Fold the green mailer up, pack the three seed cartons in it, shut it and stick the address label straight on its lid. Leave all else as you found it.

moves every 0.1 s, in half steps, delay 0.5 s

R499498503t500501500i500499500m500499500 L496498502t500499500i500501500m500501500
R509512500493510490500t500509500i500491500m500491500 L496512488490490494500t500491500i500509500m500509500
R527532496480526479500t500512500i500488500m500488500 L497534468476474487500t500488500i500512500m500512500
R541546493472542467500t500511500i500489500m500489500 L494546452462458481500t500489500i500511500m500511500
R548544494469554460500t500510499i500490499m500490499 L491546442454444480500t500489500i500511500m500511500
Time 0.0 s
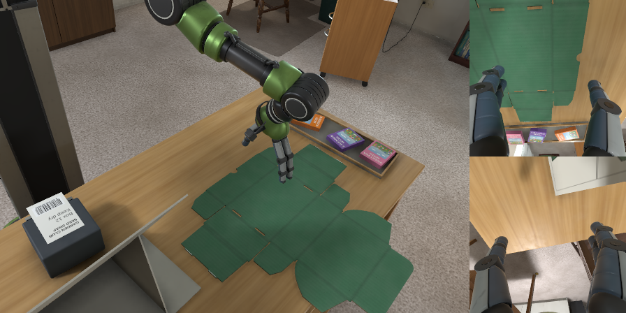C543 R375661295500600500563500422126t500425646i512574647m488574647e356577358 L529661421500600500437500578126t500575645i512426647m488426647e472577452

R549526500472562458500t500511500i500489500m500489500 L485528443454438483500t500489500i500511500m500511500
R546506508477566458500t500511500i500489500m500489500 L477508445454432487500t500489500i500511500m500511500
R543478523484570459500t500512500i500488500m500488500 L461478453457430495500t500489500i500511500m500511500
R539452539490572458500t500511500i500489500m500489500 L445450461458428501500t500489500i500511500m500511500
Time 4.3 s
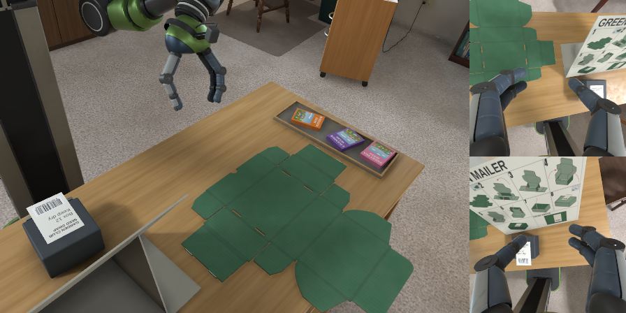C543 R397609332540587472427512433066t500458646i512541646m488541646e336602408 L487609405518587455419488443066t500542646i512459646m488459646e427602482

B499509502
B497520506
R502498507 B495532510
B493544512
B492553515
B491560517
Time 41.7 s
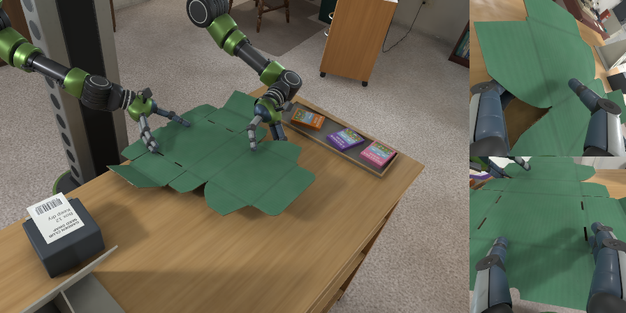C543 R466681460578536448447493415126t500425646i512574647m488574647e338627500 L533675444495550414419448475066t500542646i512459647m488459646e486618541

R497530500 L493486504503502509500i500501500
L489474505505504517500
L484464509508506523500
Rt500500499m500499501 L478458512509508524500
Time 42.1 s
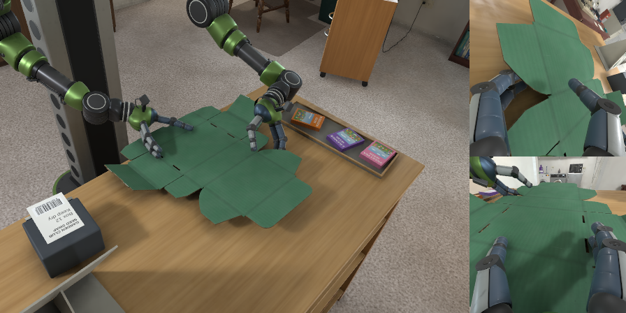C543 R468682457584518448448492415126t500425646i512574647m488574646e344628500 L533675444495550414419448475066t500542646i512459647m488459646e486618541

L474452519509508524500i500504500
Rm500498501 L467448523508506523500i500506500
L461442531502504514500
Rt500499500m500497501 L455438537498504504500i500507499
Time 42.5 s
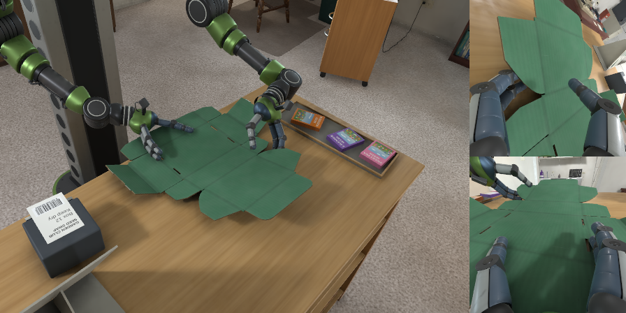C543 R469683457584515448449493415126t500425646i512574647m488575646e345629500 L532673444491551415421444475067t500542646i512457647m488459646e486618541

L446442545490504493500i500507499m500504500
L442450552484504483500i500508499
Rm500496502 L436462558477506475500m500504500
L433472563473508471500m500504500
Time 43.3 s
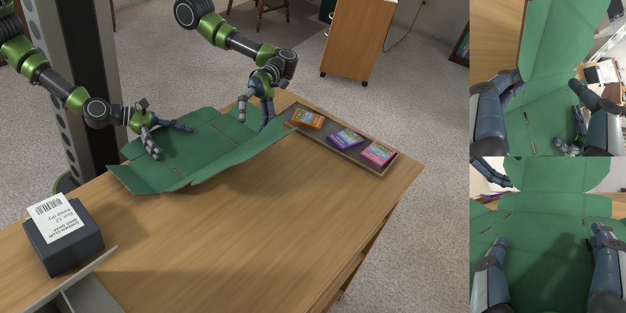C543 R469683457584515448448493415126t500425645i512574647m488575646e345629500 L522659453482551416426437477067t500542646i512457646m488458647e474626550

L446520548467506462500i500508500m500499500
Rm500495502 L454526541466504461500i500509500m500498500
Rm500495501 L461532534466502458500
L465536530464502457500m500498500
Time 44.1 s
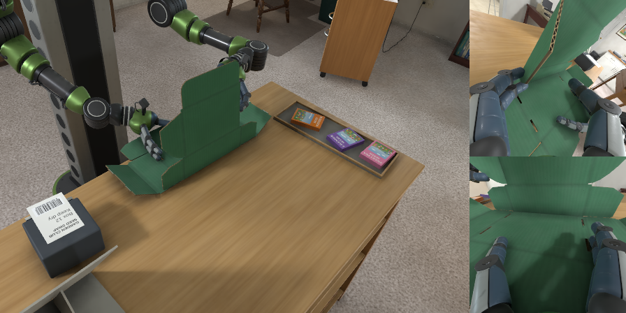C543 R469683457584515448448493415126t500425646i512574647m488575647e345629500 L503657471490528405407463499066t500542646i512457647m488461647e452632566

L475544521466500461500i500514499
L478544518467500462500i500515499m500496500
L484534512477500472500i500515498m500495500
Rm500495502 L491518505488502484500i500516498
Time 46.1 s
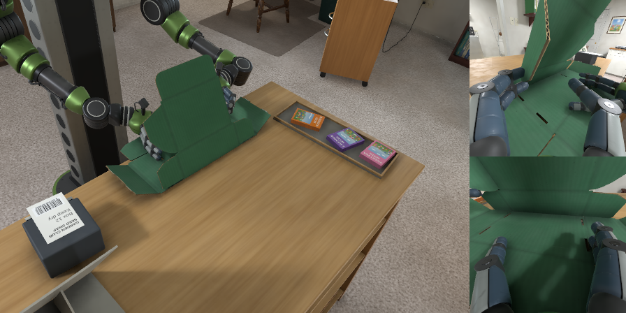C543 R468683457584515448449493414126t500424645i512574647m488574646e345629500 L495667478494499400400500506065t500542646i512458646m488461647e446633569

R497520500 L536464466536500543500i500509499m500504500
L542468460536500543500i500504500m500508500
Rm500495503 L551474449534498542500i500501501m500509500
L558480439534494539500i500498501
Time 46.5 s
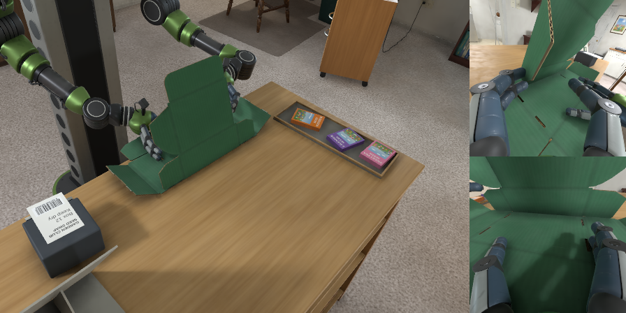C543 R468683457584515448449493414126t500424645i512574647m488574646e345629500 L498663476494511401401485505065t500542646i512460646m488459647e447633569

L566488433533492538500i500496501
L568494430532492533500i500494501
Rm500494502 L568504430529492531500i500493501
Rt500501500 L561510437526492528500i500494501
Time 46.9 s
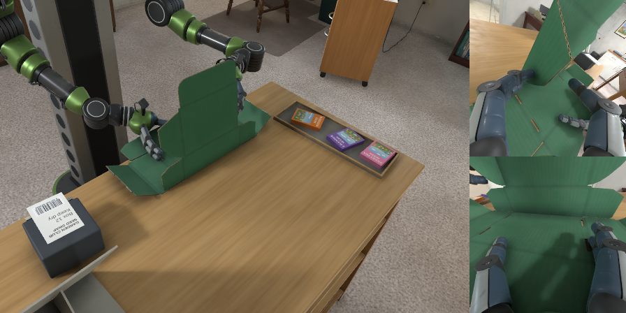C543 R468683457584515449449493414126t500425645i512574647m488574646e345629500 L503657471489527404407464500062t500542646i512472645m488454647e452632566

L551516449523492525500i500495501
L545518469519494520500i500496500
L547516497514496515500i500497500
L559514521
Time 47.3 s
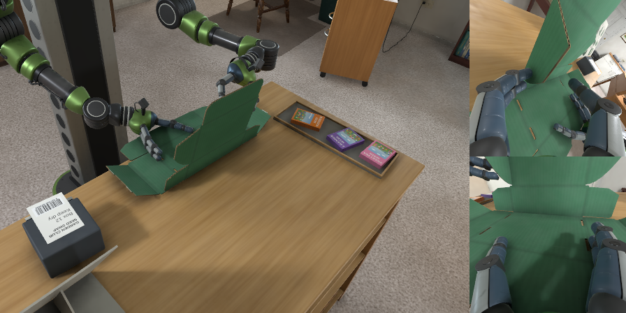C543 R468683457584515448449493414126t500425646i512574647m488574647e345629500 L513655461485542411417445488063t500542646i512466646m488459647e465630557

Rt500502501 L574512546505498506500
Rm500494501 L576510554
L560508543
L535504525
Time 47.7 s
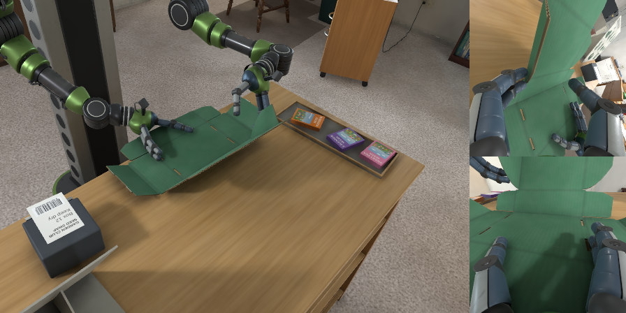C543 R468683457584515448449493414126t500425645i512574647m488574647e345629500 L521657454482551416425437479066t500542646i512460647m488458647e474626551

L515502510
Rt500502501
hold
Rm500494503
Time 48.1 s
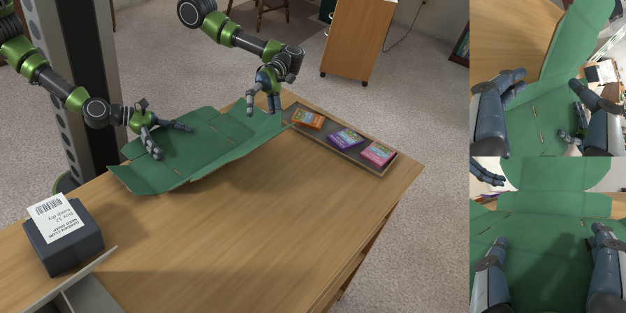C543 R468683457584515448449493414126t500425645i512574647m488574647e345629500 L530659459481552417427435476066t500542646i512459647m488459647e480624550

hold
hold
L501502499
L502502496
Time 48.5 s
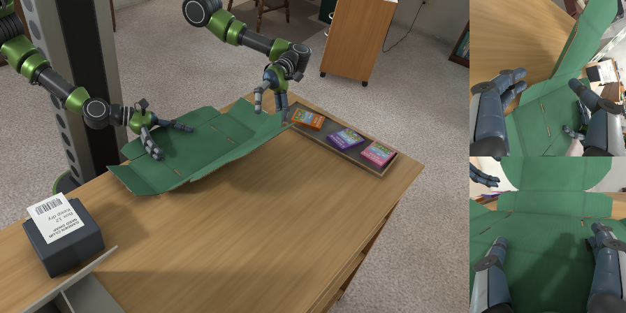C543 R468683457584515449449493414126t500425645i512574647m488574646e345629500 L534659463481553417428435476066t500542646i512459647m488459647e483623551

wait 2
L501502499
Rt500503501
hold
Rt500504501i500498500m500495502 Lt500498500i500502500m500502500
R499508501t500511501i500490500m500498501 Lt500495500i500505500m500505500
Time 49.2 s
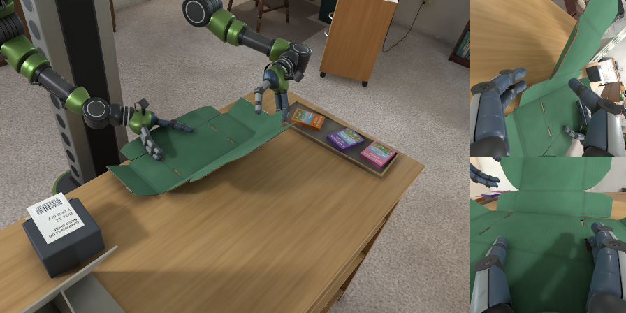C543 R468683457584515449449493414126t500425645i512574647m488574647e345629500 L534659462481553417428435476066t500542646i512459647m488459647e483623551

R501492501t500513500i500488500m500499500
R508476485505504514500t500513500i500489499m500499500 L477502508494500503500t500495500i500505500m500505500
R515464461515504524500t500513500i500490499 L443502518487502504500t500495500i500505500m500505500
R520456440523506533500t500513500i500489499 L410504530483502505500t500499500i500501500m500501500
R519462435533510543500t500513500i500488500 L382504532479502504500t500491499i500507499m500507499
R517474440541514552500t500513500i500487500 L363506527480502502500t500498500i500503500m500503500
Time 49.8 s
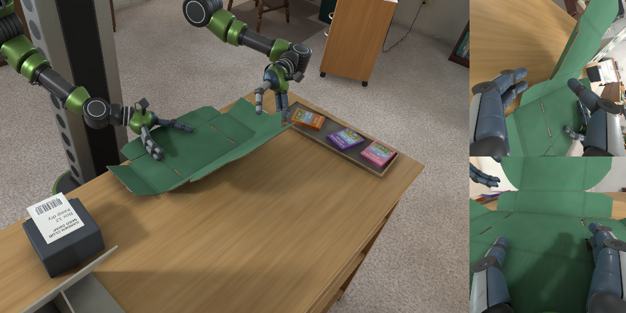C543 R469683457584516448449493414123t500430645i512565647m488575646e345629500 L535660462481553417428435476059t500539646i512462647m488462647e483623550

R518482450545516559500t500502500i500498500m500498500 L353516510484498498500t500490498i500508499m500508499
R518488455546518564500t500510500i500492500m500488502 L349524492490494493500t500502500i500499500m500499500
R520490460543520566500t500504500i500496500m500496500 L348534479496490487500i500499500m500499500
R518492461543522566500t500505500i500494500m500491500 L349540477499488482500
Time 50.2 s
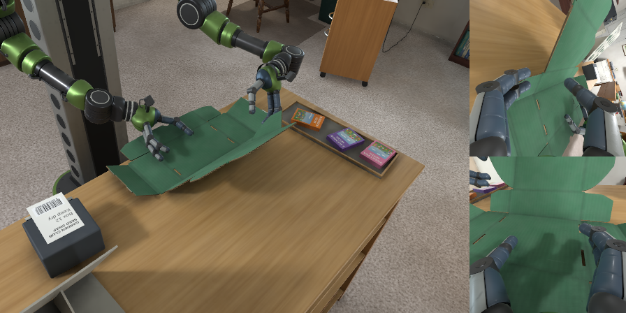C543 R471679452581529449449494414103t500444645i512554646m488574646e345629501 L527660465479548414429433480053t500535646i512465647m488465647e477626553

R518496464543524566500t500502500m500491499 L347542490501486477500
R516500468546526564500m500490499 L347540507499484476500
R515510472549528561500m500489499 L351534531498484474500
R512516481548528554500m500489500 L356528554498484474500
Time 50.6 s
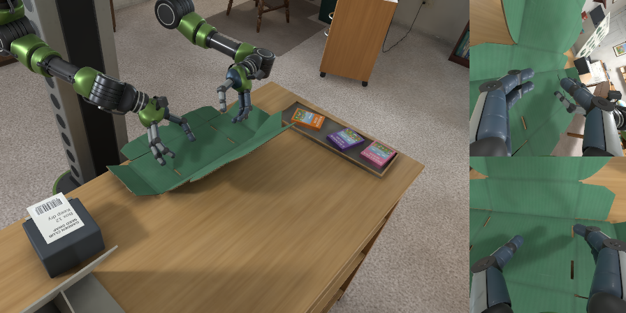C543 R475677444564562455445497417085t500454645i512545646m488568647e353631499 L505663466481541411428433484042t500530645i512470646m488470646e459631561

R507514487537522539500m500488500 L368522576498484472500
Rt500503500i500497500m500498500 L379520593497486470500
Rt500513498i500490499m500493500 L397524603498488469500
Rt500499500i500500501m500496500 L415532608498490466500
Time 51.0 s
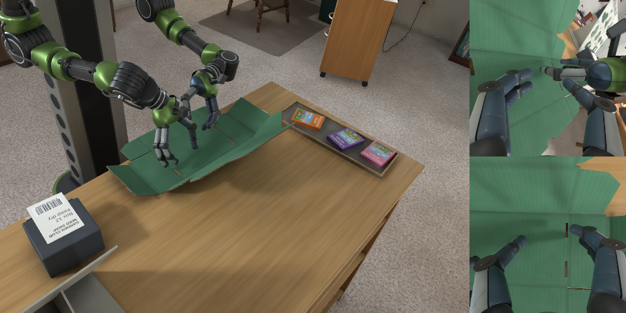C543 R477678439530590469435495424074t500458645i512541646m488556646e375633486 L480669464495543410422442477047t500533645i512469647m488469646e437632577

Rt500497500i500502500m500495500 L441554597500492465500
Rt500493501m500496500 L464576578501494463500
L487596551502498468500
Ri500501500 L503602527502500470500
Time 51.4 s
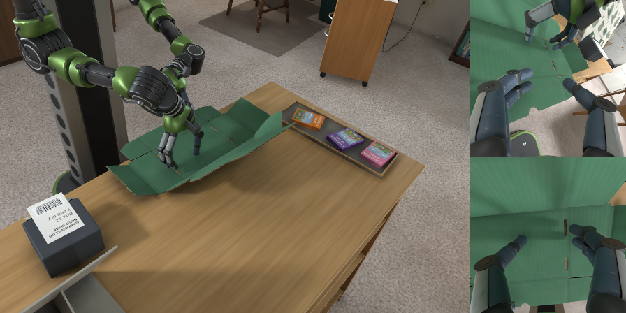C543 R478680437512598482429495430064t500461645i512539646m488547646e385631480 L461673476509542410416455471047t500533645i512469647m488469646e426626598

L508580509502502479500
L506548503
hold
hold
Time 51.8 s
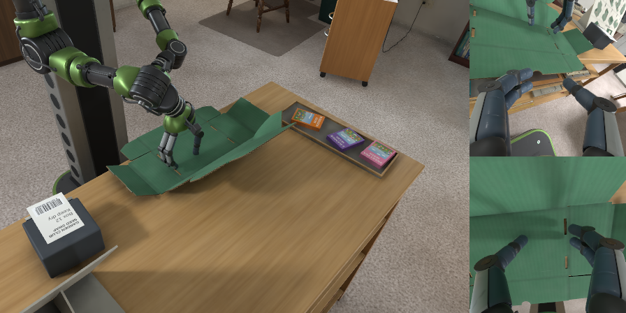C543 R478680437511598482429495430065t500459645i512540646m488542646e385631479 L454681488519540410411469468047t500533645i512469647m488469646e423621609

hold
hold
hold
hold
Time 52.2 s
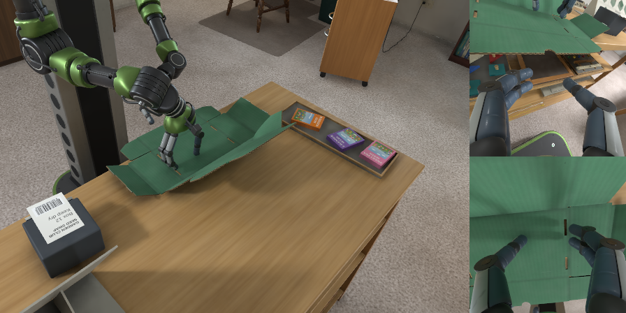C543 R478680437512598482429496430065t500458646i512541646m488541646e385631479 L455692490522538410408479468047t500533645i512469647m488469646e424623606

hold
L497500503
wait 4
R499508501 L510498488
R497516503 L521498475
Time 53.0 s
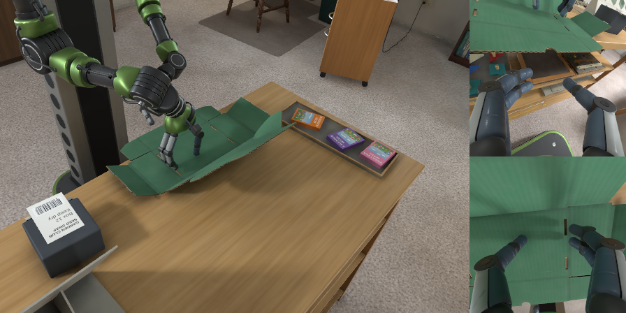C543 R478680437512598482429496430065t500458646i512541646m488541646e385631479 L455693490522539411408479468047t500533645i512469647m488469646e424623605

R497524503 L531496463500498500500
R496526501 L534496460
L526486470
R496516501 L516474482503500503500
L507454493510500510500
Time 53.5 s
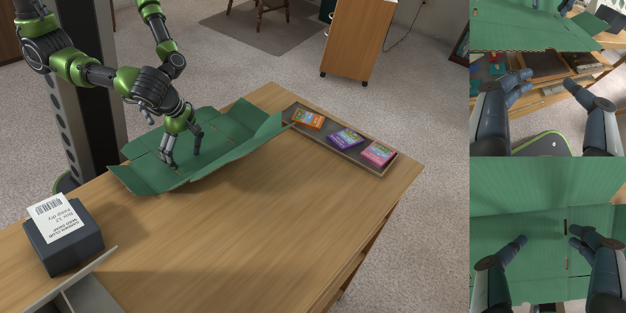C543 R478680437512598482429496430065t500458646i512541646m488541646e385631479 L456693490522539411408479468047t500533645i512469647m488469646e424623604

L503436497519500518500
Rt500498501 L507422493525500523500
L515416483529500528500i500499500
L525418474530500529500
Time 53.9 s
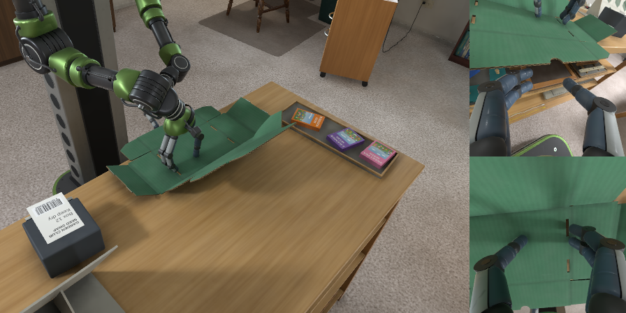C543 R478682437513598483429497430065t500459645i512541646m488541646e385631480 L460692485523539411408479467047t500533645i512469647m488469646e426625600

L533424466532500531500
Rm500499501 L542434460532500531500
Rt500497501 L549446453529500528500
R496518501500498503500 L557462446525500523500i500502500
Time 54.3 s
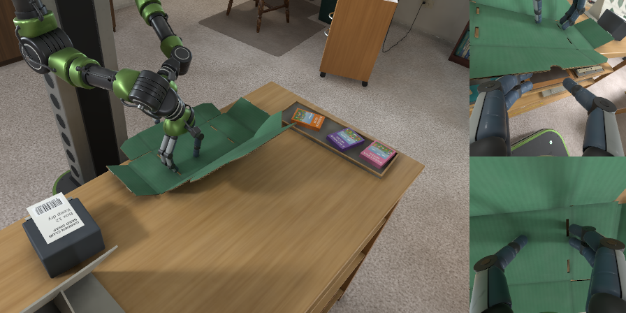C543 R478682438513598483429497430065t500459645i512541646m488541646e385631480 L461685484520547414409475466047t500533645i512468647m488469646e424624602

L560478441518500516500
L558494442511500509500i500503500
Rm500501501 L552506445507500504500
L545518455
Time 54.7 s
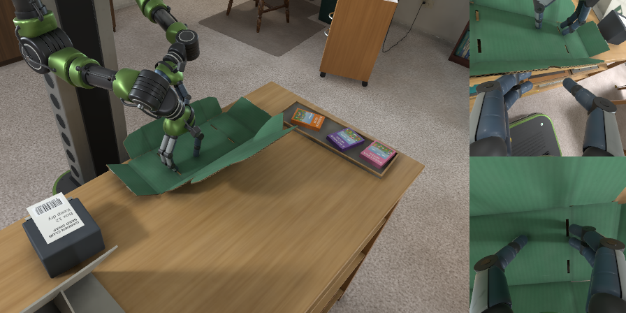C543 R478682437513598482429497430065t500459645i512541646m488541646e385631480 L465673479509564424415465461048t500533645i512466647m488469646e426627595

L536524463i500499500
L525522474
L512512486i500496500
L490494510i500495501
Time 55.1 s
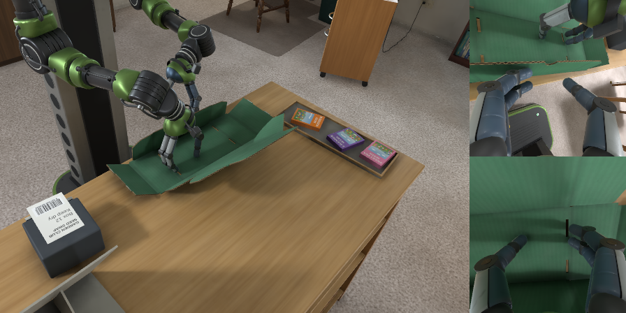C543 R478682437513598483429497430065t500458646i512541646m488540646e385631480 L473669472503571430418462457047t500533645i512468646m488469646e432630586

L468478530499500499500
Rm500502501 L451476547497500497500i500494501
L440484559495500494500i500494501
L443500565492500491500i500494501
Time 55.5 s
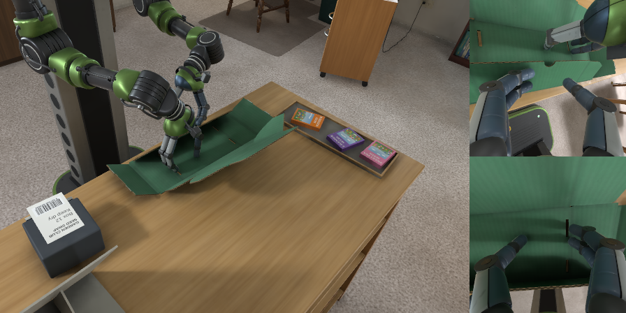C543 R478682437513598483429497430065t500458646i512541646m488540646e385631479 L479672466503572431419462456045t500533645i512472646m488469646e438632579

L453512569489502491500
L478516576493502496500i500497501
L506516579497500503500i500501500
Rt500497500 L531510573508500517500i500503499
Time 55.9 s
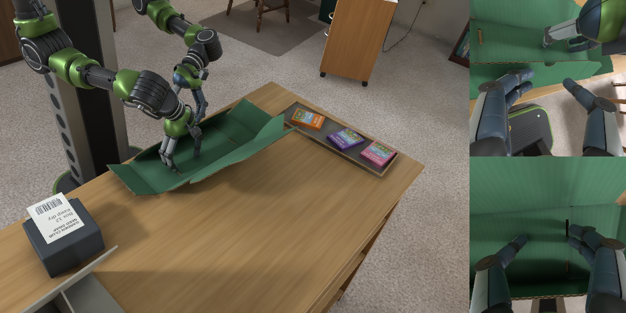C543 R478682437513598483429497430065t500458646i512541646m488540646e385631479 L476670469503572431418462456046t500533645i512470646m488469646e435631583

L545506559518500527500
Rm500503501 L551502548524500537500i500502500
Rm500503501 L555498541529500542500
L554498537530500543500
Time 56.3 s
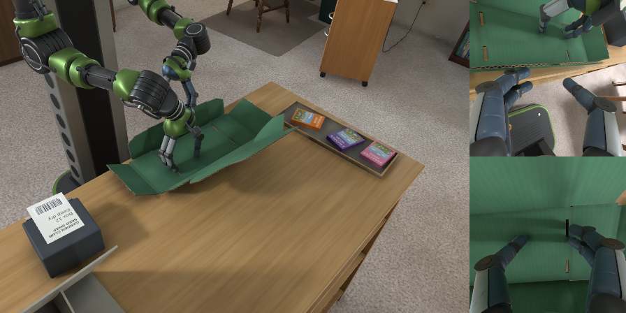C543 R478682437513598483429497430065t500458646i512541646m488540647e385631479 L468670480506569428417463458049t500533645i512465647m488469646e426628593

L553496535531500545500
L550496533531500545500
L544494530529500542500
Rm500504501 L532496522522500532500
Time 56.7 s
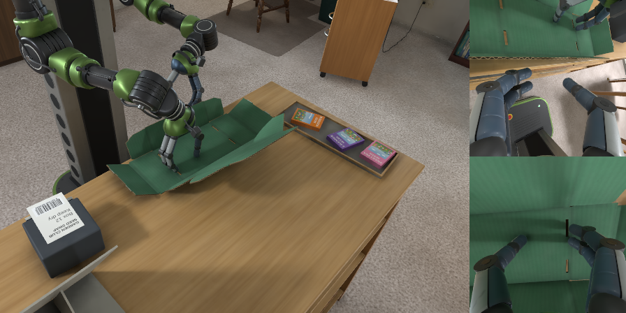C543 R478682437513598483429497430065t500458645i512541646m488540647e385631479 L473672490498573432421457456048t500533645i512467646m488469646e421628588

hold
L507498504
hold
hold
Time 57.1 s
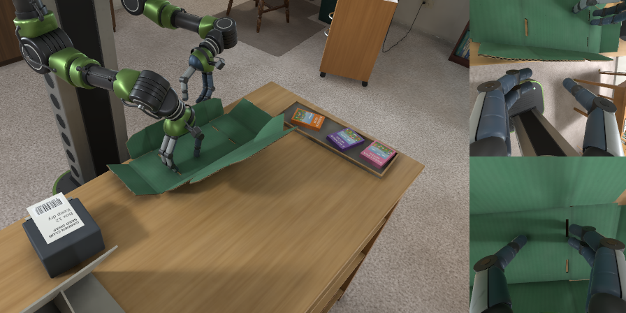C543 R478682437513598483429497430065t500458645i512541646m488540647e385631479 L481671496480580443432447449048t500533645i512468647m488469646e429631578

Rm500504501
hold
hold
L522502485499502499500t500509500i500492500m500491500
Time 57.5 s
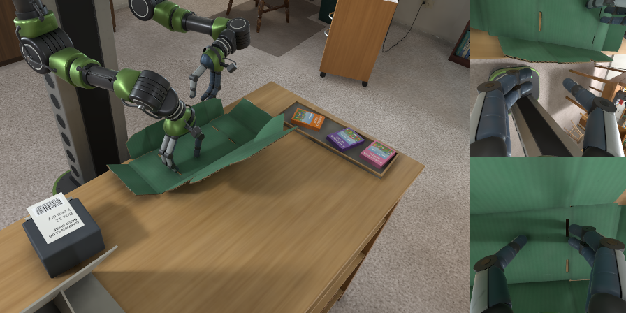C543 R478682437512598483429497430065t500458645i512541646m488541647e385631479 L485671498469581451440443444048t500533645i512468647m488469646e435632574

L542502469499506499500i500491500m500490500
Rm500505501 L559492449
L561482437m500496500
L549476424
Rt500497501 L531478413500500500500
L503486407
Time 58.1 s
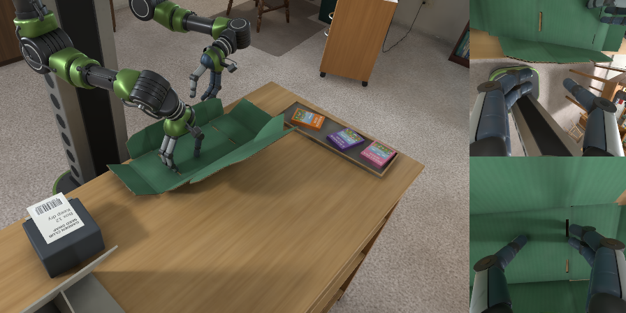C543 R478682437513598483429497430065t500458645i512541646m488540647e385631479 L485671498469581451440443444050t500534645i512467647m488467646e436632574

L480492409
L458500418
L444506432
L438510452
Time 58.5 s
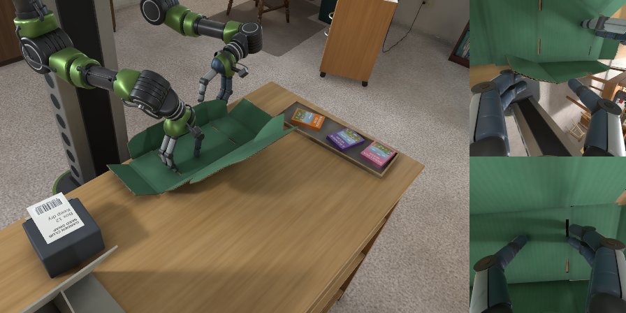C543 R478682438512598483429497430065t500458645i512541646m488541647e385631479 L494669490468581451438443445065t500542645i512459647m488459646e447633568

L437514469i500501500
L444514484m500503500
L452514496
L467510501m500503500
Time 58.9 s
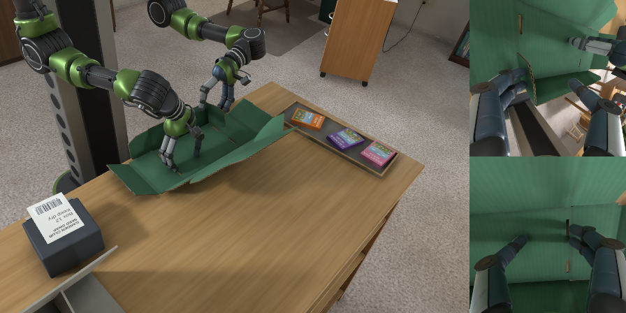C543 R478682438513598483429497430065t500458646i512541646m488541647e385631479 L493668476468582452438443445066t500542645i512458647m488458646e453632564

Rt500496500 L484504501
L511496500
L535490500
L549486506
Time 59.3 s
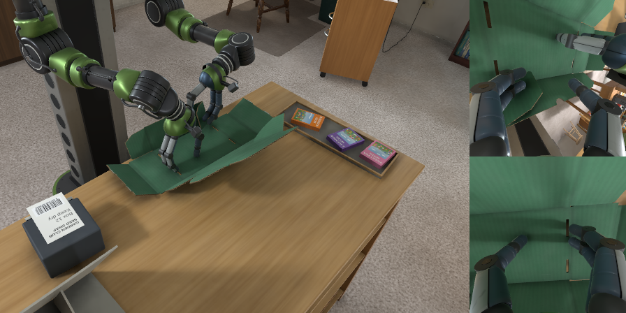C543 R478682438513598483429497430065t500458646i512541646m488541647e385631479 L484670470468582452438444445066t500542645i512459647m488457646e450633565

Rm500506500 L555484514
L553486527
L550488538
Rt500496501 L548492545m500499501
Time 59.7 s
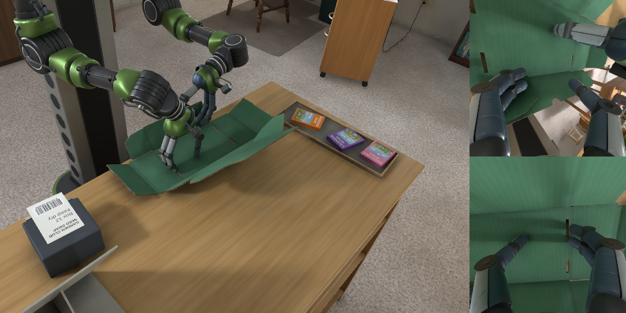C543 R478682437513598483429497430065t500458645i512541646m488541647e385631479 L481671470468581451438443445065t500542645i512459647m488460646e448633567

Rm500505501 L547492549m500499500
L551496551m500499500
L558496550496502498500
L574498537483506494500
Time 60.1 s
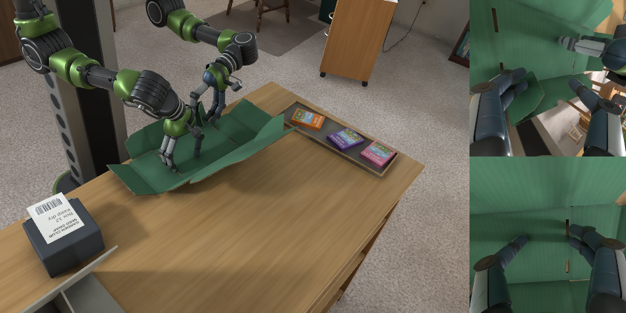C543 R478682437513598483429497429065t500458645i512541646m488541646e385631479 L490668472468581451439443445065t500542645i512459647m488460646e452632564

L591500518471512489500
L615504490461516485500
L628506467455518482500
Rm500505501 L632508447454518480500
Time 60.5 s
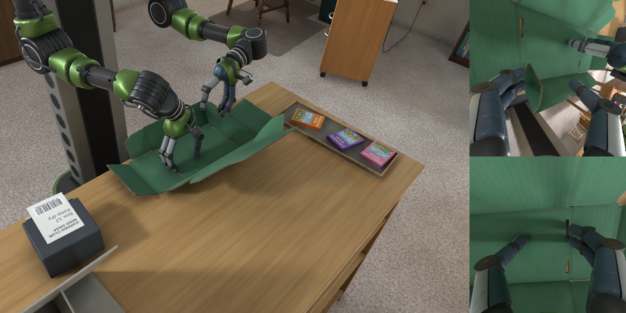C543 R478682437513598483429497429066t500458646i512541646m488541646e385631479 L497667479468581451439443446065t500542645i512459647m488459647e454632564

L623512438455518482500
R493516501 L602524436466512485500
Rt500495500 L577538438479508490500
L543542440
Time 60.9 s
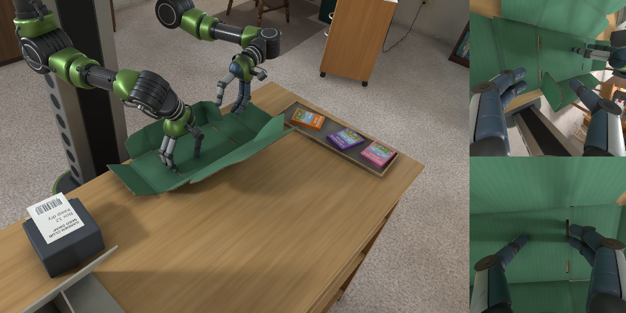C543 R478682437513598483429497429066t500458646i512541646m488541646e385631479 L509667482469576443434440455065t500542645i512459647m488459647e461631561

Rm500504501 L512538442
L479524443
Rt500495501 L458508449
L440486471
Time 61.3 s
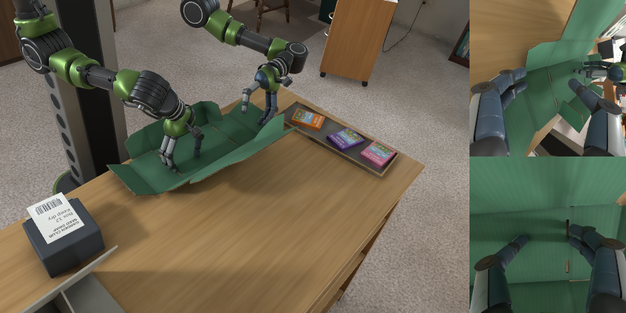C543 R478682438513598483429497429065t500458646i512541646m488541646e385631480 L528669473469564429425438477065t500542645i512459647m488459647e483623552

L431464497
L423452520
L414448529
L408458516
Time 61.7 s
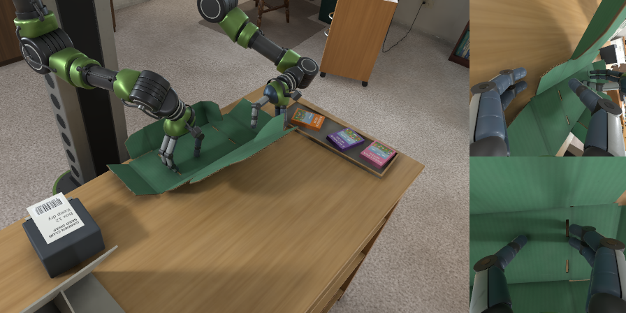C543 R478682437513598483429497429066t500458645i512541646m488541646e385631480 L533675464469561427423439481065t500542645i512459647m488459647e494615544

L401470492
Rm500505501 L406486468m500503500
L417502450
L437516442
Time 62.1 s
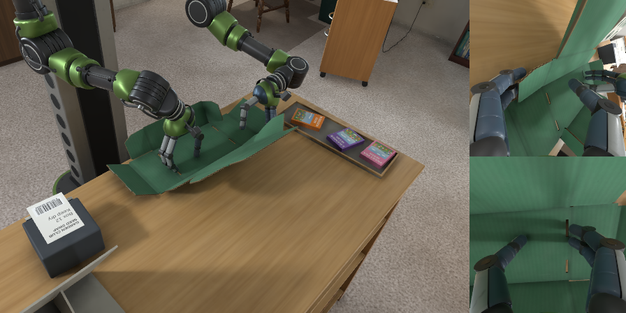C543 R478682437513598483429497429066t500458646i512541646m488541647e385631480 L524672462470562428423439480066t500542645i512459647m488458647e483622547

L456524437
L478528441m500499500
L490528452i500502500m500499500
L498520469i500502500
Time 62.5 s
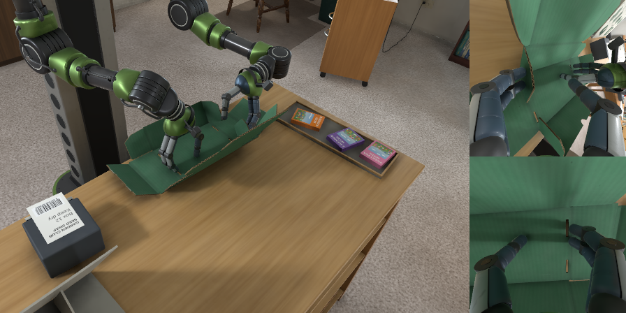C543 R478682437513598483429497429066t500458646i512541646m488541647e385631480 L509666461470562428423440480066t500542645i512458647m488458647e468629553

Rt500496500 L500510486
L500492511
L499478531
L503472547
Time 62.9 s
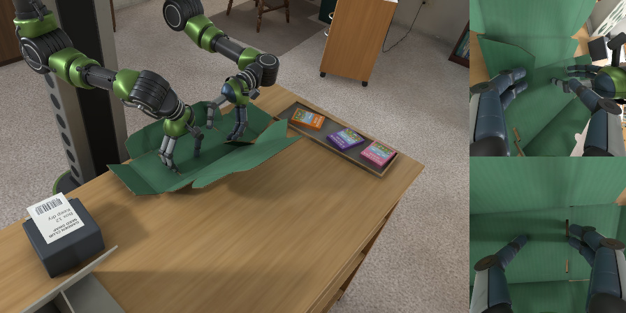C543 R478682437513598483429497429066t500458646i512541646m488541647e385631480 L502669453470562428423439480065t500542645i512458647m488460647e467628551

L511472553i500499500
L524476552
Rm500506501 L535480549
L544488546i500499500
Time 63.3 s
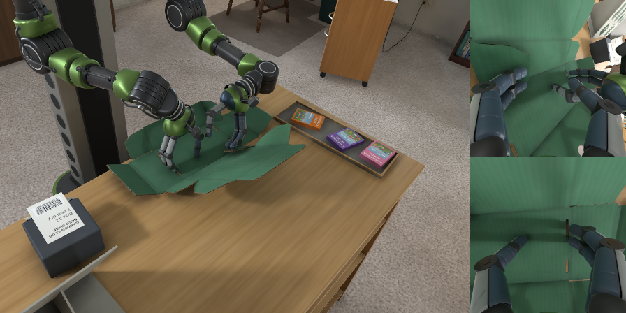C543 R478682437513598483429497429066t500458646i512541646m488541647e385631480 L502671450470562427423439480065t500542645i512460647m488459647e469627549

L548492542i500499500
L537496531
hold
hold
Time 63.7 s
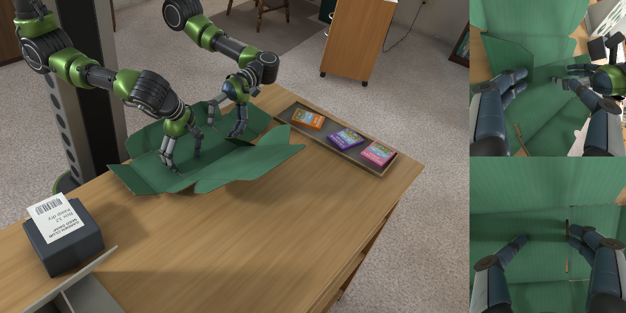C543 R478682437513598483429497429066t500458645i512541646m488541647e385631480 L504667458470562427423439480065t500542645i512460647m488459647e467629553

hold
hold
hold
L515498516
